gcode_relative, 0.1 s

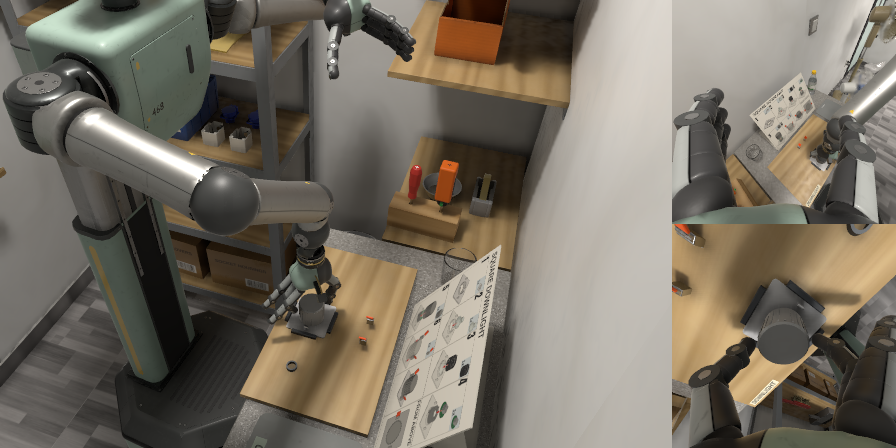R 449 -46 70, -1 0 -100, -71 -70 1, 66, tips 0 -43 145, 23 100 131, 0 40 146, -23 101 131. L 493 131 601, 69 -60 -41, -70 -69 -16, 126, tips 0 76 145, 23 -74 147, 0 -74 147, -23 -74 147. Camera 799 -782 1085, -27 68 -69, 92 39 2

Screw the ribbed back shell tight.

T1 G91 G1 X0.0 Y-0.3 Z-0.3 A0.2 B0.0 C11.4 S65.6
T2 G91 G1 X0.0 Y0.3 Z0.0
